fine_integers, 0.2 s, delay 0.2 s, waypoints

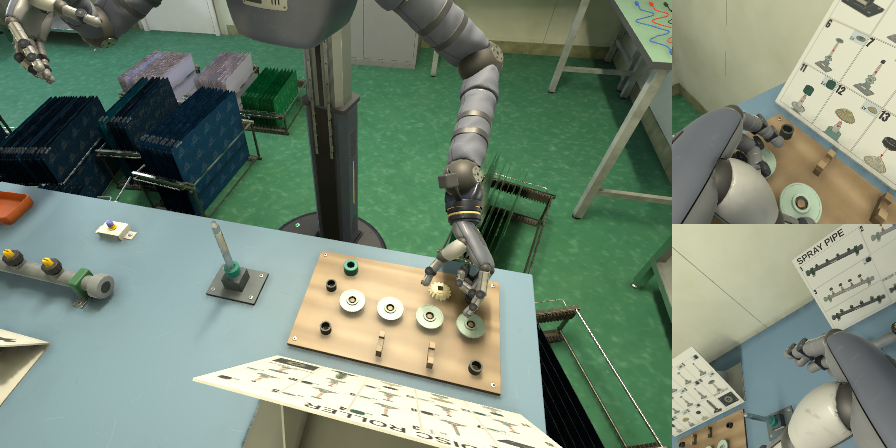R 510 -100 436, -1 90 -44, 93 -15 -33, 96, tips 15 -12 123, 21 106 124, 4 106 125, -13 107 122, -28 104 102. L 414 570 69, 73 -21 -66, -28 -96 0, 51, tips 15 -2 124, 16 -91 125, 6 -43 75, -10 -40 66, -21 -39 60. Base. Camera 840 617 676, -57 -38 -73, -51 86 -4
51001,-9985,43575,-17325,-11969,-7377,9600,1493,-1205,12306,2112,10567,12423,394,10634,12532,-1255,10670,12162,-2815,10437,10222,41385,56997,6856,27317,-3888,12454,5083,1532,-150,12383,1552,-9147,12509,569,-4318,7454,-964,-4038,6572,-2102,-3910,5994,0,0,0

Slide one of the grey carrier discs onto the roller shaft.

51011,-9971,43623,-17326,-11971,-7383,9600,1492,-1200,12307,2112,10562,12425,393,10631,12533,-1256,10666,12164,-2816,10434,10224,39449,63010,4858,27723,-2715,12643,5201,1535,-144,12379,1556,-9167,12507,567,-4309,7454,-966,-4037,6570,-2173,-3891,5925,-52,1,4
